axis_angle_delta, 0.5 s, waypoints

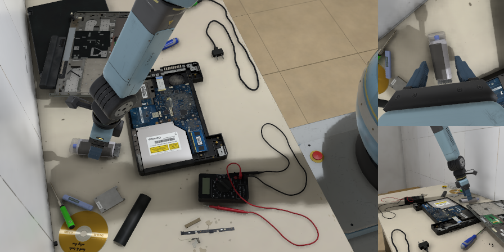R 947 -177 41, 31 -12 -94, -38 -92 0, 66. Camera 883 465 994, -16 -54 -83, -96 29 0

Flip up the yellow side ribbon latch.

position: -6.1 -2.5 6.0; rotation: 0.08 -0.07 0.99 5.1; gripper: 2.6
